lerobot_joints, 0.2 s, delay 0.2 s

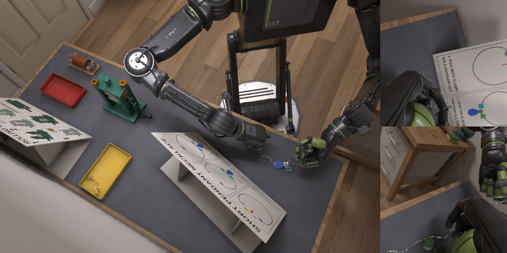R joints 79 59 -96 109 104 -47 -43, 410 -162 906, 0 0 -100, 13 99 0, 17, tips 17 24 106, 17 69 108, 7 43 75, -10 40 66, -22 39 60. L joints 32 23 -41 100 64 -46 95, 503 -55 975, -7 -100 -4, -78 4 63, 0, tips 17 -39 105, 19 -51 108, 7 -45 63, -10 -42 56, -22 -42 51. Torso joints 447. Base. Camera 778 -302 1871, -43 -7 -90, 10 99 -12
{"right_j1.pos": 79.2, "right_j2.pos": 58.5, "right_j3.pos": -96.1, "right_j4.pos": 109.2, "right_j5.pos": 104.1, "right_j6.pos": -47.3, "right_j7.pos": -42.6, "right_grip.pos": 18, "right_thumb_x.pos": 16.8, "right_thumb_y.pos": 24.4, "right_thumb_z.pos": 106.1, "right_index_x.pos": 17.3, "right_index_y.pos": 69.2, "right_index_z.pos": 107.5, "right_middle_x.pos": 6.6, "right_middle_y.pos": 43.4, "right_middle_z.pos": 74.7, "right_ring_x.pos": -9.8, "right_ring_y.pos": 39.9, "right_ring_z.pos": 66.2, "right_little_x.pos": -21.6, "right_little_y.pos": 39.2, "right_little_z.pos": 59.9, "left_j1.pos": 32.2, "left_j2.pos": 23.3, "left_j3.pos": -41.1, "left_j4.pos": 99.5, "left_j5.pos": 64.3, "left_j6.pos": -45.8, "left_j7.pos": 95.4, "left_grip.pos": 0, "left_thumb_x.pos": 16.7, "left_thumb_y.pos": -39.4, "left_thumb_z.pos": 105.3, "left_index_x.pos": 19.5, "left_index_y.pos": -51.3, "left_index_z.pos": 107.7, "left_middle_x.pos": 6.8, "left_middle_y.pos": -44.7, "left_middle_z.pos": 62.8, "left_ring_x.pos": -10.4, "left_ring_y.pos": -42.1, "left_ring_z.pos": 56.3, "left_little_x.pos": -22.0, "left_little_y.pos": -42.1, "left_little_z.pos": 51.0, "t1.pos": 446.9, "forward.pos": 0.0, "left.pos": 0.0, "turn_left.pos": 0.0}

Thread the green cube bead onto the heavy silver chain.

{"right_j1.pos": 78.5, "right_j2.pos": 58.4, "right_j3.pos": -96.0, "right_j4.pos": 108.7, "right_j5.pos": 104.4, "right_j6.pos": -47.3, "right_j7.pos": -43.8, "right_grip.pos": 18, "right_thumb_x.pos": 16.7, "right_thumb_y.pos": 24.6, "right_thumb_z.pos": 106.3, "right_index_x.pos": 17.3, "right_index_y.pos": 69.3, "right_index_z.pos": 107.6, "right_middle_x.pos": 6.6, "right_middle_y.pos": 43.4, "right_middle_z.pos": 74.7, "right_ring_x.pos": -9.8, "right_ring_y.pos": 39.9, "right_ring_z.pos": 66.3, "right_little_x.pos": -21.4, "right_little_y.pos": 39.2, "right_little_z.pos": 60.0, "left_j1.pos": 32.2, "left_j2.pos": 23.3, "left_j3.pos": -41.1, "left_j4.pos": 99.5, "left_j5.pos": 64.3, "left_j6.pos": -45.8, "left_j7.pos": 95.4, "left_grip.pos": 0, "left_thumb_x.pos": 20.8, "left_thumb_y.pos": -58.7, "left_thumb_z.pos": 92.6, "left_index_x.pos": 23.3, "left_index_y.pos": -32.2, "left_index_z.pos": 92.5, "left_middle_x.pos": 6.9, "left_middle_y.pos": -44.7, "left_middle_z.pos": 62.7, "left_ring_x.pos": -10.6, "left_ring_y.pos": -42.3, "left_ring_z.pos": 56.2, "left_little_x.pos": -21.6, "left_little_y.pos": -42.1, "left_little_z.pos": 50.8, "t1.pos": 446.9, "forward.pos": -0.1, "left.pos": 0.0, "turn_left.pos": 0.0}
